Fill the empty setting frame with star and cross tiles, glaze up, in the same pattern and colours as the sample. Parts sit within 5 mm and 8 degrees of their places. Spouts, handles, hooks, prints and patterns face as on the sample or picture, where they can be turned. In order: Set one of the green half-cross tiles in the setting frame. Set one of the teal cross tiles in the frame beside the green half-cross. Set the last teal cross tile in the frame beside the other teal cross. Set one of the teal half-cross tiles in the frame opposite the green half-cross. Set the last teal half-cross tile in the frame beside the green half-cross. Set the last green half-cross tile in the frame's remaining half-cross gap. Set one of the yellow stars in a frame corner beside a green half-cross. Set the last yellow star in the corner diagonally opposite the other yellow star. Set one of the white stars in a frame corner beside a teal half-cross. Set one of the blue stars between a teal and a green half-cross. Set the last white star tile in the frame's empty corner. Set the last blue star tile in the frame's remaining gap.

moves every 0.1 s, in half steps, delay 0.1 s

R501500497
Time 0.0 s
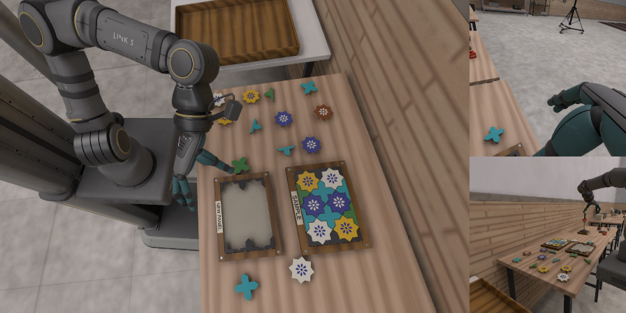C566 R478606280540584462426505433081t513490603i518589604m503590605e407571351

Rm500499500
Ri498500500m500484499
Ri496500500m500463488
Ri496500500m501453468
Ri497500500m502464463
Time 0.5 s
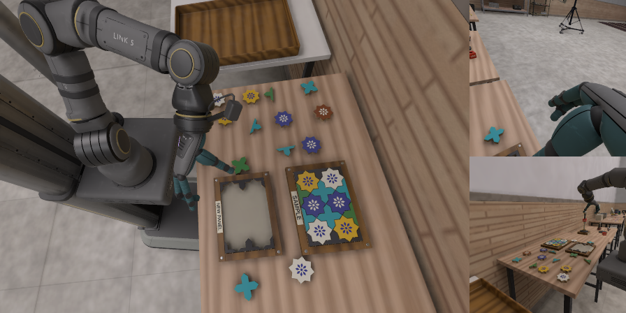C566 R478606280540584462426505433074t513490603i515589604m503562599e407571351

Rm501484473
Rm501496488
Rm500498494
Rm500500496
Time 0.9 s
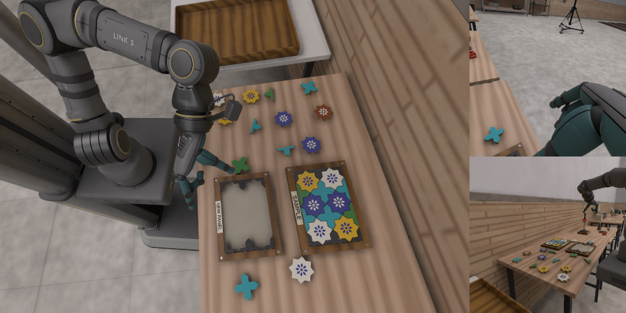C566 R478606280540584462426505433061t513490603i513589604m505537566e407571351

Rm500500497 B496502502
B487506506
B473511512
B460516518
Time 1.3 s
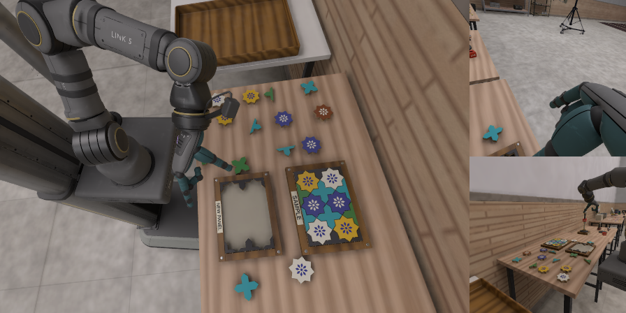C566 R476606283540584463426505432061t513489603i513589604m505537563e405571353

B451519523
B445522526
B442523527
B443522527
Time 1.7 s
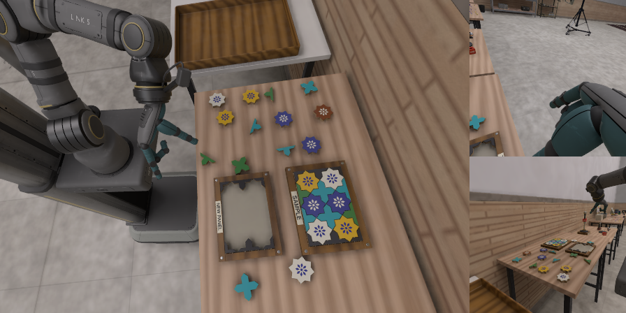C566 R457606298543584465431505428061t513489603i513589604m505537563e384571362

B449520525
B457517521
B468513515
B481508509
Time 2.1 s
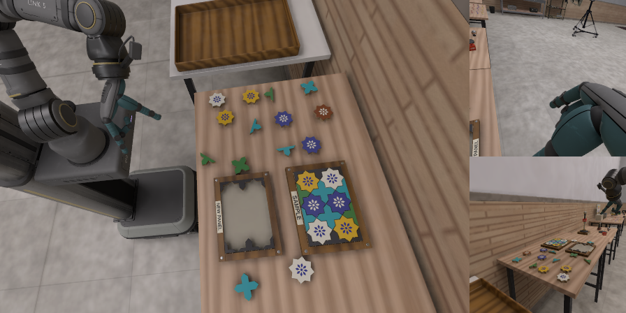C566 R438605313545584468436505423061t513489603i513589604m505537563e359571372

hold
hold
hold
hold
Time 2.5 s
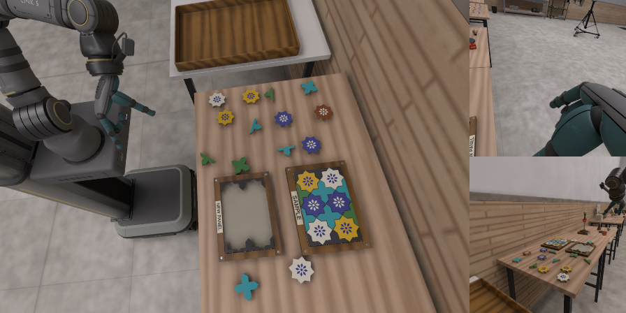C566 R436606314545584469437505422061t513489603i513589604m505537563e354570373

hold
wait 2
R502500498
R504506489500498502500
R508516474503492506500
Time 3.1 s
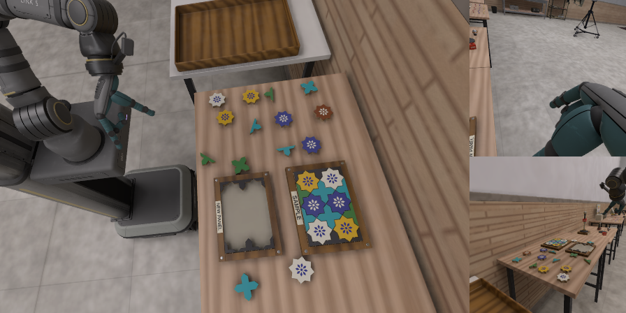C566 R435606314545584469437505422061t513489603i513589604m505537563e354571374

R515530455504486514500
R520546434507476519500
R526568419510468523500
R526588407514458526500
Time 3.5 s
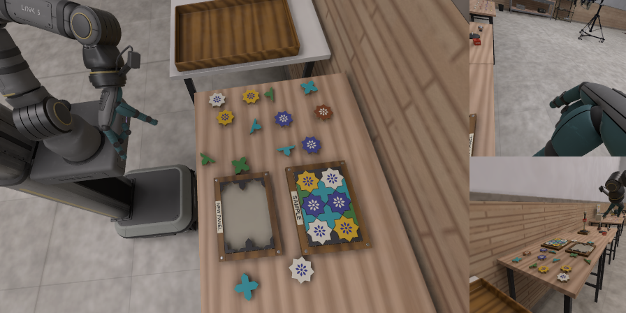C566 R437610309542587474442503418061t513489603i513589604m505537563e357568369

R524608405516448528500
R521626410520438525500e531472386
R517638423523430521500e525480375
R514646443526422514500
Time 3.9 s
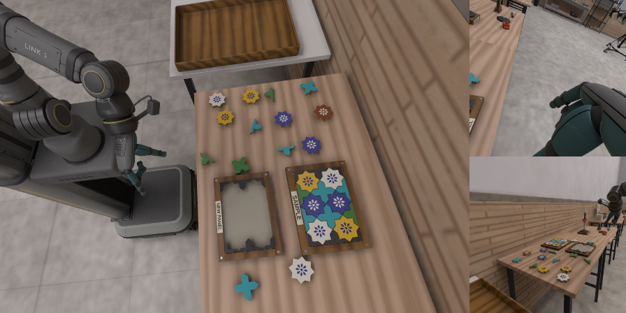C566 R441627294532594492466504406061t513489603i513589604m505537563e362562353

R514646470529416506500e504502354
R514638496530414495500e491514350
R516618524530414481500e476528354
R519592546526416470500e463538362
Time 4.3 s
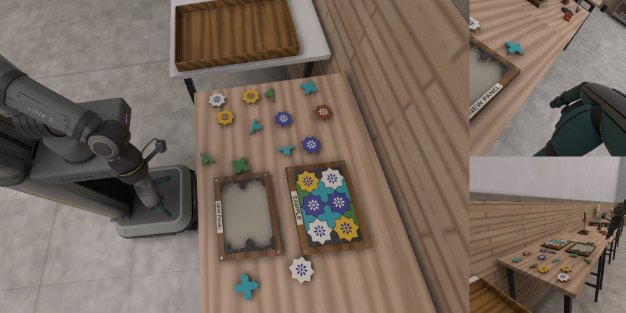C566 R442651288523595521511519402061t513489603i513589604m505537563e364562329

R521566561522422458500e452548374
R523538569519430451500e446554387
R523512569514440445500
R520492564510450446500
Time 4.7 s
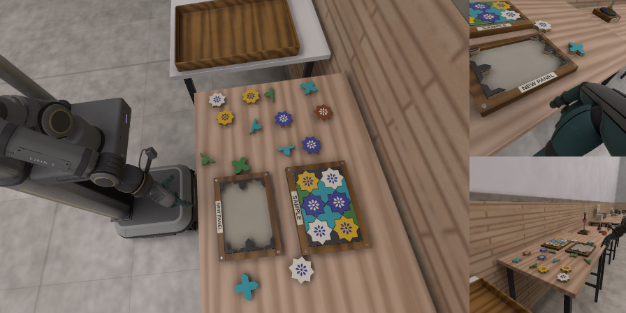C566 R446664297526586545557524422061t513489603i513589604m505537563e358569307

R516480554507462450500
R513476545506472459500
R511478531503480469500
R507486519501488482500
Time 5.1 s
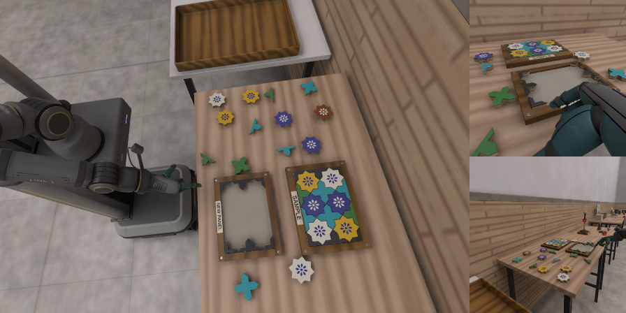C566 R449662307536574556580507440061t513489603i513589604m505537563e350577296

hold
hold
R502500500502500498500
hold
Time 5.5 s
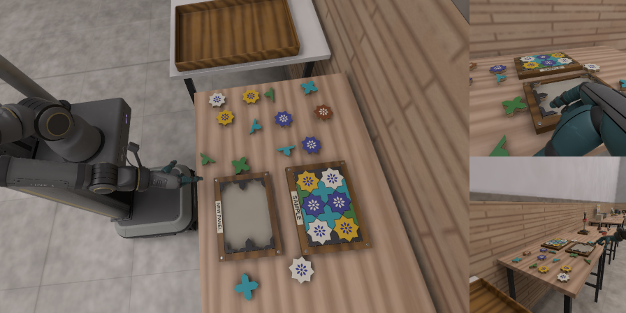C566 R450660310539571558583500444061t513489603i513589604m505537563e347580293

hold
R506510511t500502500i500499500
R512522525t500507501i500494501
R522538541t500512501i500488501
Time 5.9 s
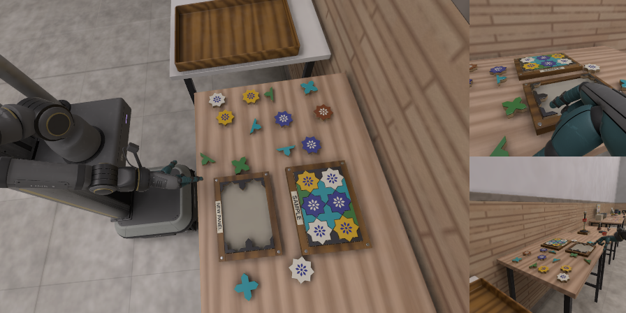C566 R450660310540570559583500444060t513490603i513588604m505537563e348580293

R528548552t500515501i500485501
R533556556t500506501i500496501
R530560552498500500500t500511500i500489500m500500499
R522556541t500502500i500498500m500500499
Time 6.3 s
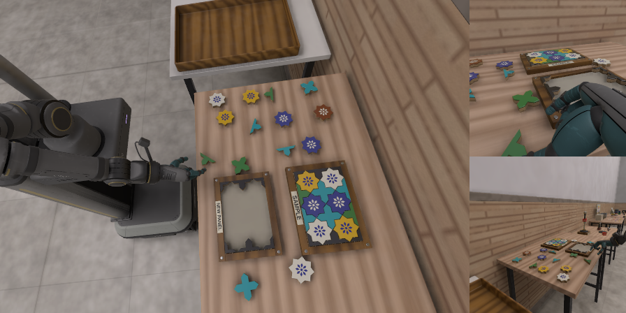C566 R454668318540570559583500444040t513504605i513575606m505537563e364576297

R514548528t500502499m501500500
R508530515t500505500i500495500m501500500
Rt501520497i501479497m500500498
Rt500502500i500498500m499500500
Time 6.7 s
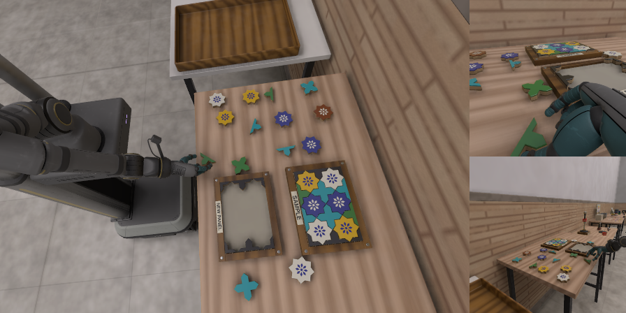C566 R457676323540571559583500444034t513508605i513571606m506537562e375579296

R500500500t500495500i500506500
Ri499511501
R500500500m500500501
hold
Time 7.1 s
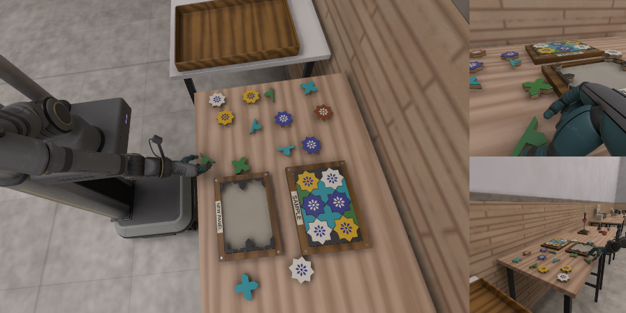C566 R457677323540571559583500444030t513510604i513569606m505537562e376580296

R503510504t500508500i500494500
R505526507500498500500t500514500i500489500
R505532507i500488500
R505524505t500511500i500487500
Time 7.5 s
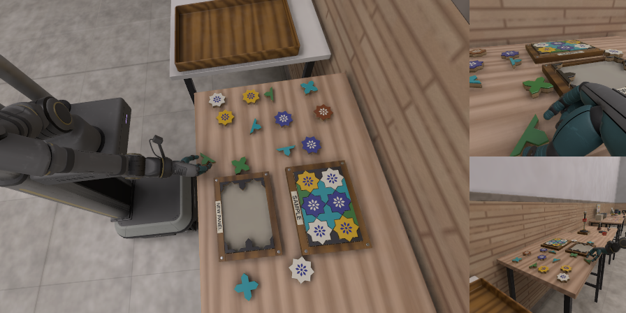C566 R457678324540571559583500444023t513515605i513565606m505537562e377581296

R502512502t500503500i500496499
Rt500505499i501492498m500500499
Rt500501500i501496500m501500500
Rt500499500i500499500
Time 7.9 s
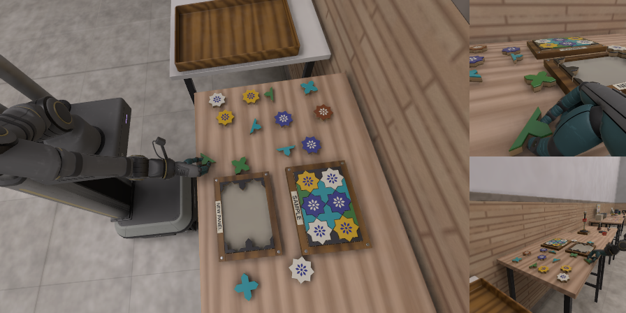C566 R458681325539571559584500445009t513524605i513554605m505537562e379584294

Rt500506498i500495498m500500499
Rt501513496i501489496m500500497
R500494500t501518494i502486494
R500482500t502516495m500500497
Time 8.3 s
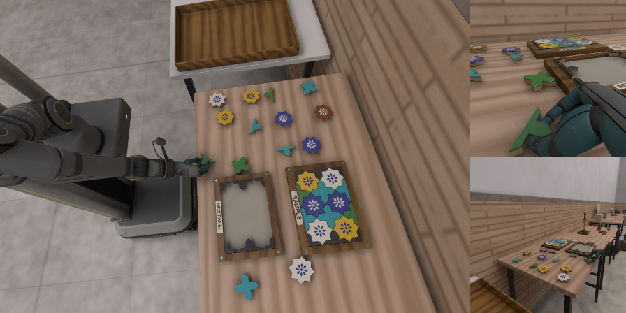C566 R458681325539571559583500445007t513525604i513552605m506537561e379584294

R502464500t502516495i503485495m500500497
R502446500
R500442502m500500497
R500448500
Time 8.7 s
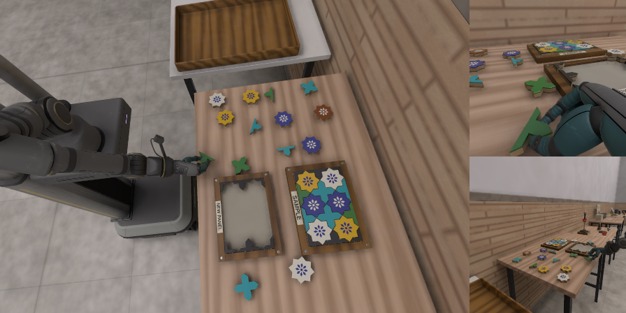C566 R458676324539571559583499445006t513526604i514552605m506537557e376580297

R500462500
Rm500500498
hold
hold
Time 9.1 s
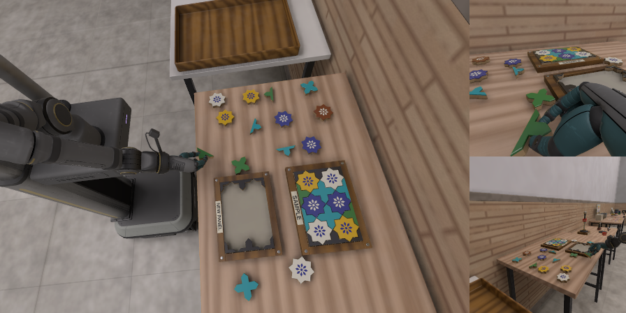C566 R458669325539571559583500445006t513526604i514552605m506537555e372575301

Rm500501498
hold
B501500500
B508502500
B521506500
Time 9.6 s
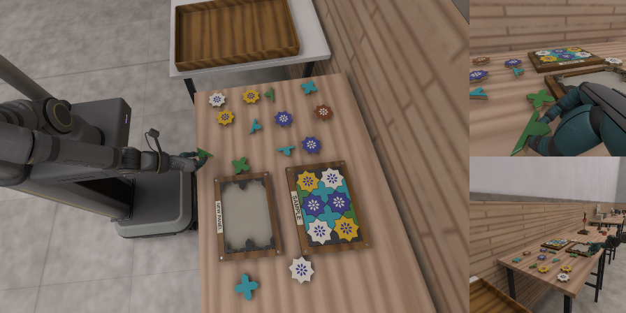C566 R458669325539571559583499445007t513526604i514552605m506538553e372575301

R506502501500500502500 B536511500
B548514500
B554516500
B555516500
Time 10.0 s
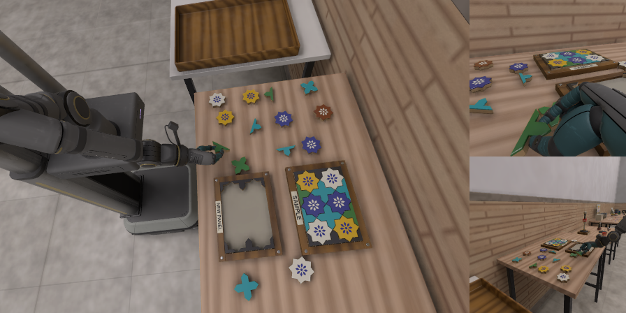C566 R474669331539571559583500445007t513526604i514552605m506538552e385575306

R498498500t503516495 B550515500
B540512500
B527508500
R496498499
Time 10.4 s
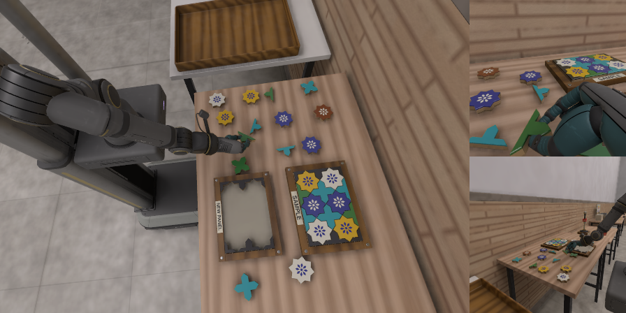C566 R493669338539571559583500445007t514526604i514552605m506538552e405575314

hold
hold
hold
hold
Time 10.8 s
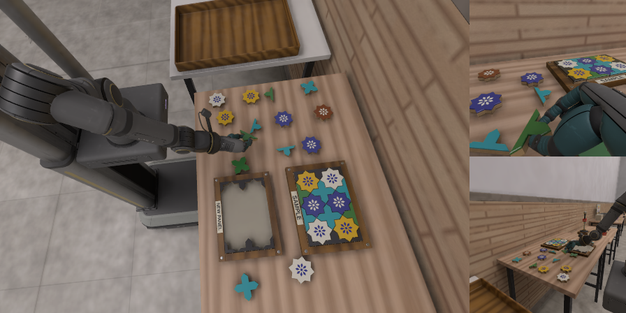C566 R493669339539571559583500445007t514526604i514552605m506538552e407575315

R504500487500504500500
R504500473500510500500
R507500452500518500500
R509500438500526500500
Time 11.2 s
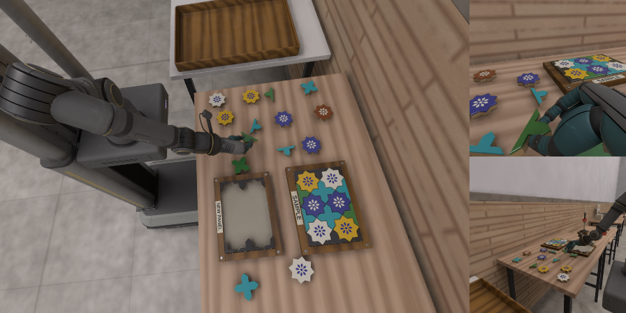C566 R494669336541571558582500442007t514526604i514552605m506538552e407575315

R512500417500534500500
R516500403500540500500
R516500392500544500500
R517500386498546500500
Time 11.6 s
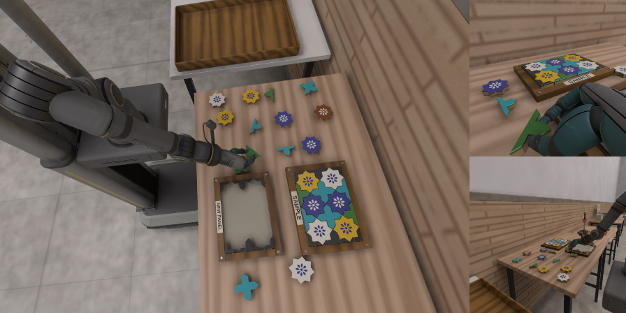C566 R496669322551570549569500428007t514526604i514552605m506538552e408574316

R519500384498546500500
R519502384498548500500t503515495
R519502384500548500500
R519502386500548500500
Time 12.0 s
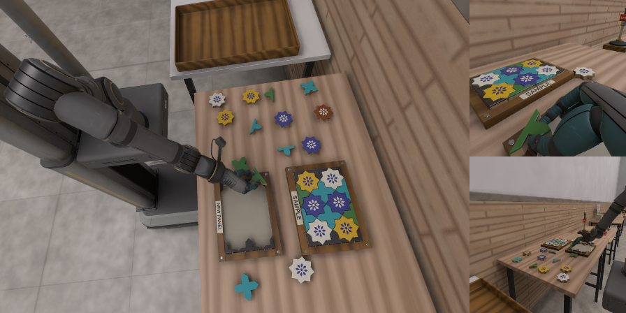C566 R500670302562571533547500412007t514526604i514552605m506538552e411575316

R517504388500546500500
R518506394500544500500
R516508407498538500500
R515508423498532500500
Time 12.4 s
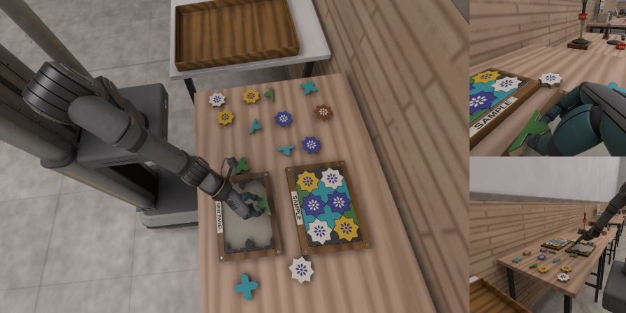C566 R503670282569570516522500403007t515526604i514552605m506538552e417577316

R510514446498524500500
R505516467
R502514486500508500500
R501508494
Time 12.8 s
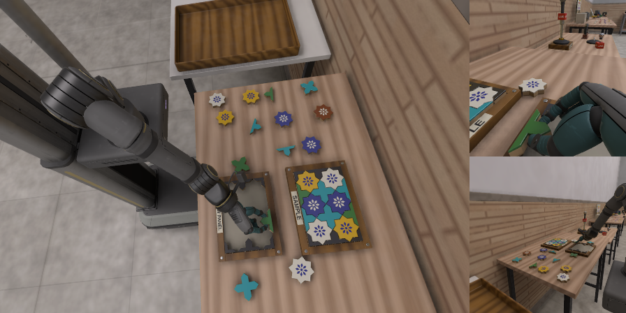C566 R504673273571571507510500400007t515526604i514552605m506538552e422580316

hold
hold
hold
R498502500498500490500
R496502501498500476500
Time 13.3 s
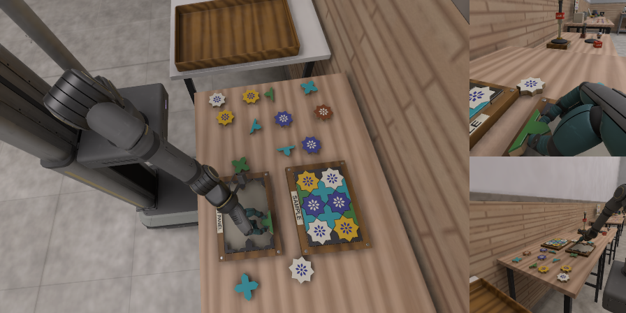C566 R504673273571571506509500400007t515526604i514552605m506538552e423581316

R494504501497500466500
R496504501499498464500
R498504502498498474500
R500506502
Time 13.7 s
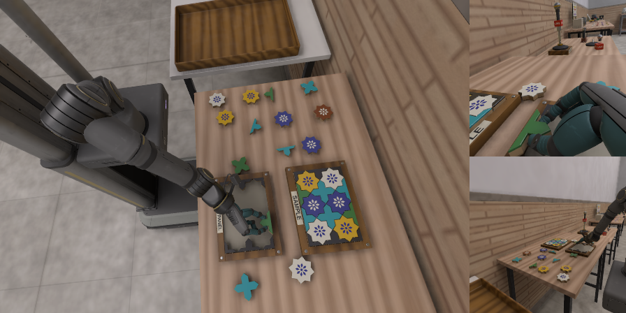C566 R504674273581559505508497400007t515526604i514552605m506538552e420585310

R500510502
R500518500
R500522498
R500522500
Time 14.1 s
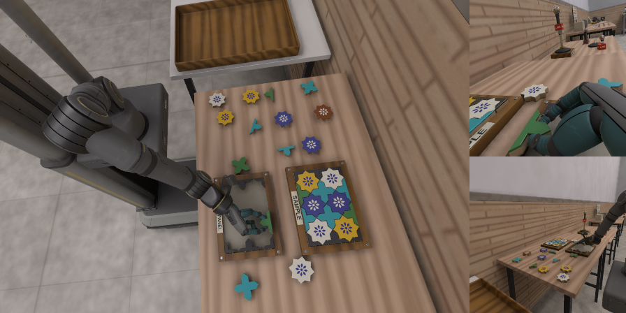C566 R504675273584554505509496400007t515526604i514552605m506538552e419588307

hold
hold
hold
hold
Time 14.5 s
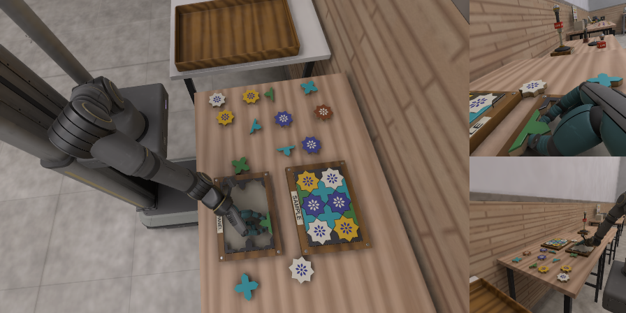C566 R504678273584554505509496400007t515526604i514552605m506538552e420590306

R502504500t500508498i500492497
R502506500t500499500i500499500
R502506502i500501500
Rt500499500i501502500
Rt500499500i500502500
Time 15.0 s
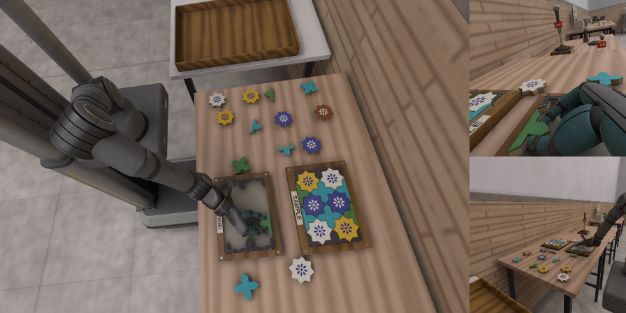C566 R504679273584554505509496400009t515524604i514553605m506538552e420591305

R502498500t500498500i500503500
R502482500t500491500i500509500m500499504e490490502
R499464496500502500500t499486500i499514500m500499505
R493452483500510502500t499482500i499517500m500500505
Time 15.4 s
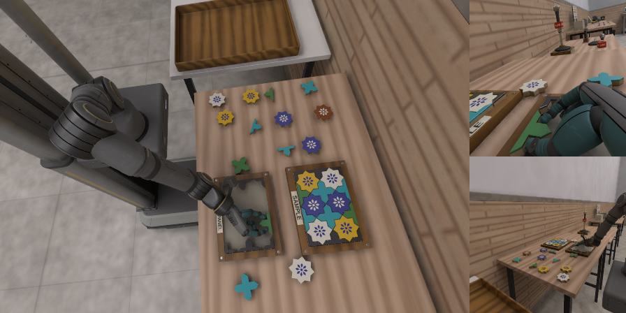C566 R504677273584554505509496400017t514519604i514560605m506537554e420590305

R487452466501520506500t499485500i499514500m499500505
R479462444501530508500t499491500m499500505
R473474429502538510500
R470486420504544512500m500500502
